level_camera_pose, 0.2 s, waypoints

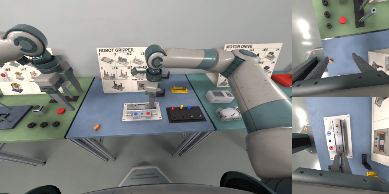R 34 424 348, 0 100 0, 21 0 98, 7. L -338 357 310, 0 100 0, -5 0 100, 99. Base. Camera 514, 0 74 67, 100 0 0
R508606337500600500521500598007 L415589327500600500495500600099 B500500500

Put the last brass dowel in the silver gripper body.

R508607337500600500520500598000 L416589327500600500494500600099
